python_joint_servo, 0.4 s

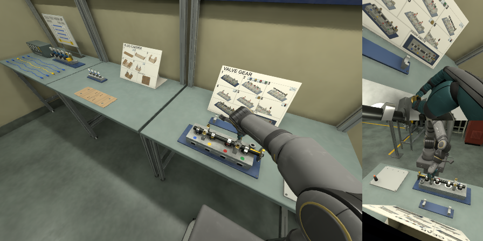R joints -13 9 17 107 -43 51 81, 480 140 104, -1 0 -100, 89 -46 -1, 1, tips 11 29 104, 14 48 105, 5 37 54. Torso joints 451. Base. Camera 10 199 596, 61 34 -71, 49 -87 0
arm.servo_j([-0.223, 0.153, 0.300, 1.870, -0.759, 0.893, 1.414])
arm.gripper.move(0.001)
arm.move_thumb(0.011, 0.029, 0.104)
arm.move_index(0.014, 0.048, 0.105)
arm.move_middle(0.005, 0.037, 0.054)
torso.move(0.451)
base.move(0.000, 0.000, 0.000)

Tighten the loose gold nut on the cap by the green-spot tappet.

arm.servo_j([-0.341, 0.350, 0.267, 1.613, -0.758, 1.326, 1.881])
arm.gripper.move(0.000)
arm.move_thumb(0.018, 0.057, 0.091)
arm.move_index(0.019, 0.020, 0.090)
arm.move_middle(0.005, 0.037, 0.053)
